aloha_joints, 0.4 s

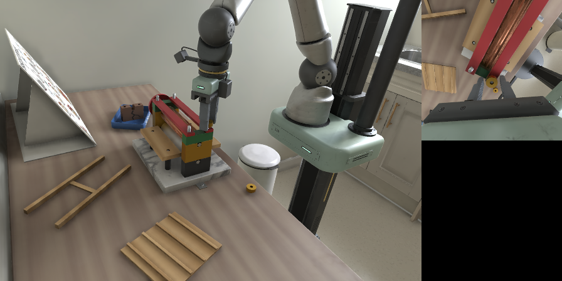R joints 28 22 45 111 -20 55 -98, 489 72 168, 0 0 -100, -83 -56 0, 36. Torso joints 499. Base. Camera 851 637 506, -48 -72 -50, -86 51 8
[0.494, 0.391, 0.793, 1.934, -0.340, 0.953, -1.706, 0.33, 0.499, 0.000, 0.000, 0.000]

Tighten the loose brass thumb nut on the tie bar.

[0.646, 0.474, 1.009, 1.933, -0.478, 0.997, -2.461, 0.33, 0.499, 0.000, 0.000, 0.000]
